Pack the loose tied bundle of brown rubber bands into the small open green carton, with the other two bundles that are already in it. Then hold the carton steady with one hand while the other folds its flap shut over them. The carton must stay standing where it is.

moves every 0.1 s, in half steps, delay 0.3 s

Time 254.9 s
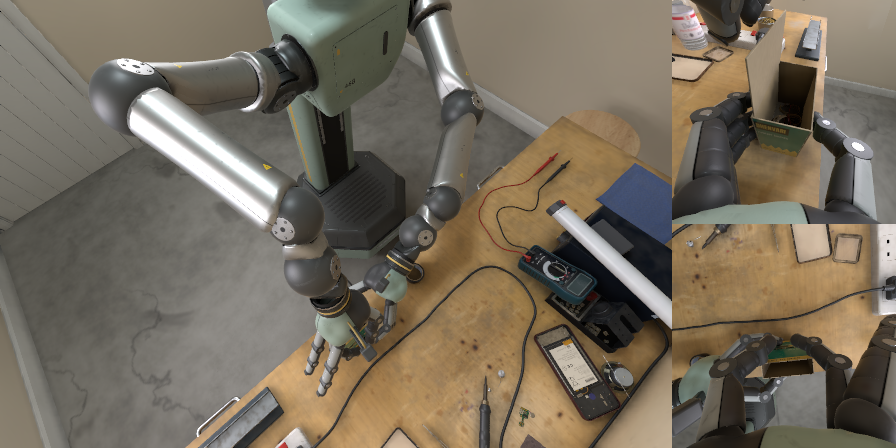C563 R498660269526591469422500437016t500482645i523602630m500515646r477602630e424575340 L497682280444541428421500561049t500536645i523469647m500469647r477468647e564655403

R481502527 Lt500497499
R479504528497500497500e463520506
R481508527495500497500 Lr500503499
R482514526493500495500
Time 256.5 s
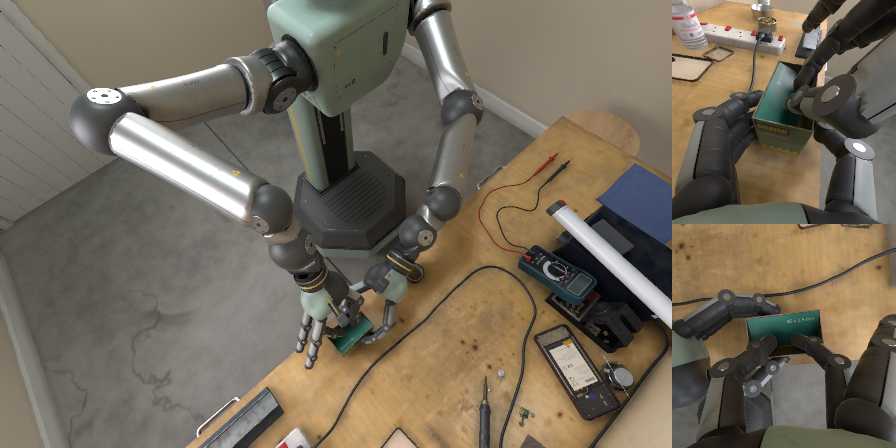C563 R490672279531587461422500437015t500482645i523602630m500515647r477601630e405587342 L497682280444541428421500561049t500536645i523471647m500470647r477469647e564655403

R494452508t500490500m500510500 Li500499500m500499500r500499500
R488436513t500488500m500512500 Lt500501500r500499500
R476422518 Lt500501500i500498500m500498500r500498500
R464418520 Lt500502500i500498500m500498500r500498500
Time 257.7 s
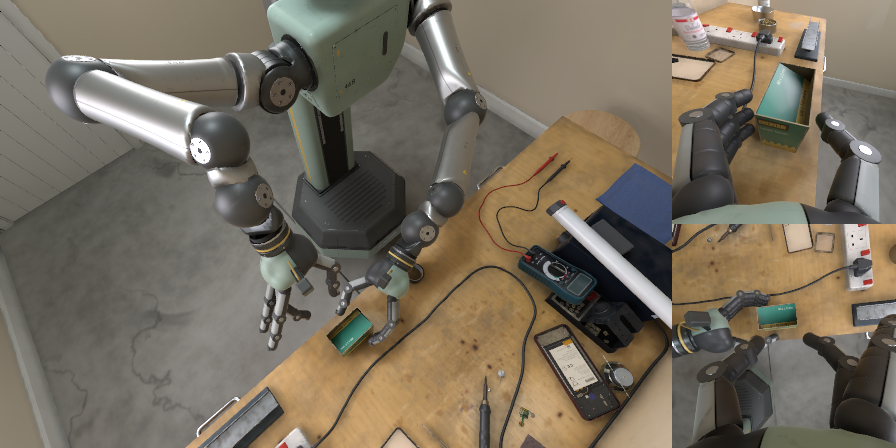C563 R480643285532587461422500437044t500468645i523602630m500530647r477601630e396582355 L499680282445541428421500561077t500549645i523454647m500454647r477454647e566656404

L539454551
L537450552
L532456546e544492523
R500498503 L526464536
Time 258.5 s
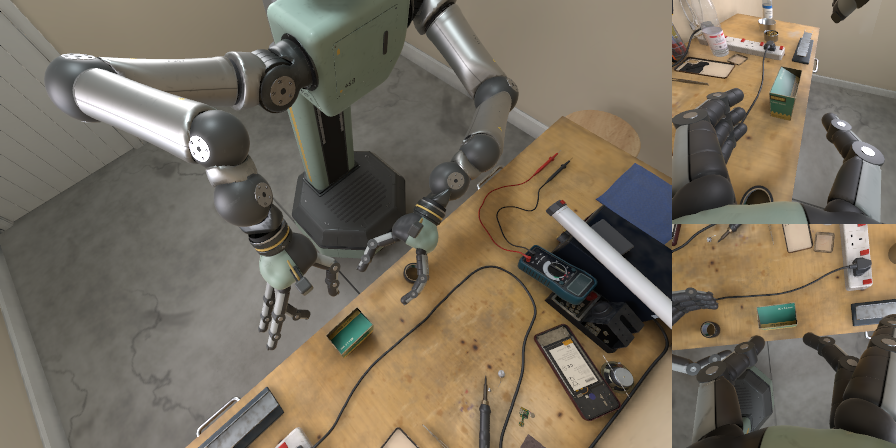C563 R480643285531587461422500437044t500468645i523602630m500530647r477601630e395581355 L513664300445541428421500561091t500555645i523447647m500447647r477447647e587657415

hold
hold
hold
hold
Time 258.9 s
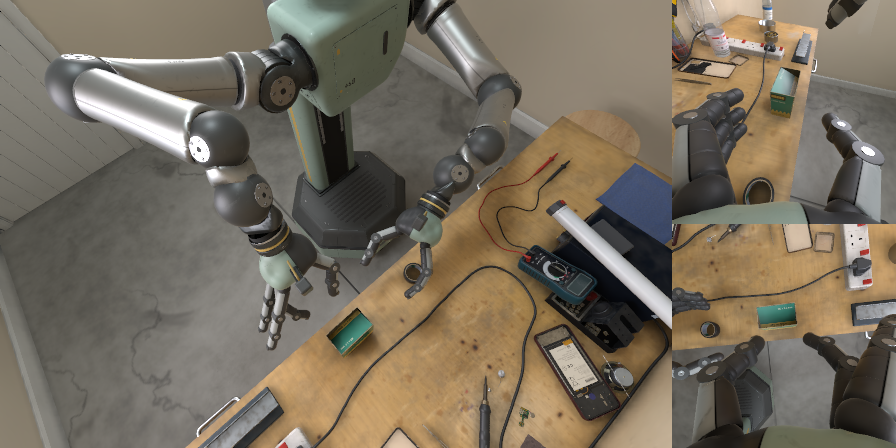C563 R480643285531587461422500437044t500468645i523602630m500530647r477601630e395581355 L514662302444541428421500561091t500555645i523447647m500447647r477447647e589656416

hold
hold
hold
hold
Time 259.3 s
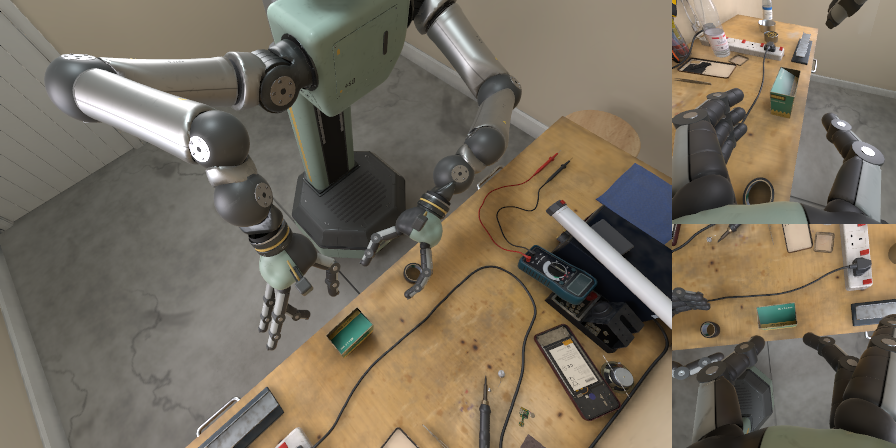C563 R480643285531587461422500437044t500468645i523602630m500530647r477601630e395581355 L514662302444541428421500561091t500555645i523447647m500447647r477447647e589656416

hold
hold
hold
hold
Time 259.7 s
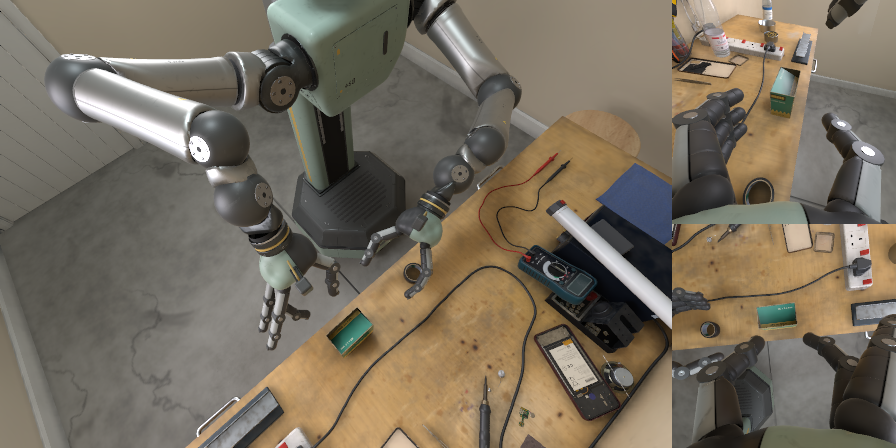C563 R480643285531587461422500437044t500468645i523602630m500530647r477601630e395581355 L514662302444541428421500561091t500555645i523447647m500447647r477447647e589656416

done
